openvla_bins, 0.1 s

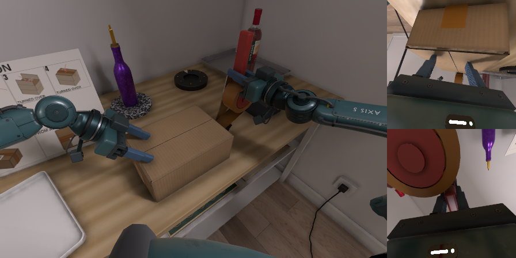R 123 -166 554, -58 -56 59, -81 36 -46, 22. L -123 45 495, 68 38 62, -27 -67 69, 70. Base. Head -15 44. Camera 1235, 0 -72 -69

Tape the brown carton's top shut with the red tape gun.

123 132 125 130 130 127 0 128 128 128 128 128 128 162 128 128 128 128 128
